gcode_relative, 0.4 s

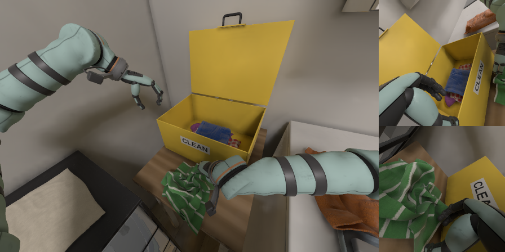R 473 86 44, 17 -9 -98, 58 81 3, 44, tips 12 11 104, 18 68 106, 3 68 105. L 547 298 283, 0 0 -100, -69 73 0, 40, tips 12 -13 104, 18 -65 105, 4 -66 105. Base. Head 20 22. Camera 241 34 474, 72 32 -62, 33 -94 -10

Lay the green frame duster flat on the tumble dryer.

T1 G91 G1 X5.0 Y-1.1 Z-13.2 A0.0 B0.0 C0.0 S44.6
T2 G91 G1 X0.0 Y0.0 Z0.0 A0.0 B0.0 C0.0 S40.0
